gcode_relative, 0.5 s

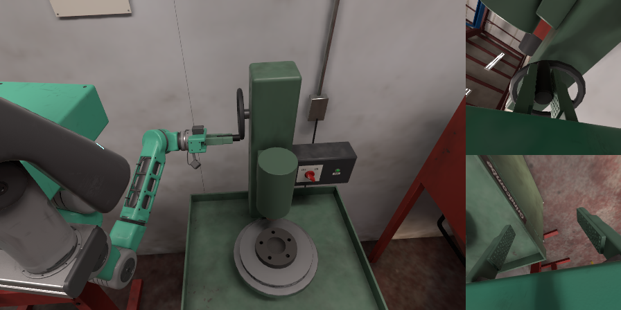R 403 13 181, 0 0 -100, 0 -100 0, 104. L 278 591 452, 99 17 -1, -16 92 -35, 20. Base. Camera 383 -105 1034, -11 72 -68, 99 12 -3

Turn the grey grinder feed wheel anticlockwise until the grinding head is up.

T2 G91 G1 X2.8 Y-19.3 Z61.6 A-51.7 B-7.9 C3.2 S0.2
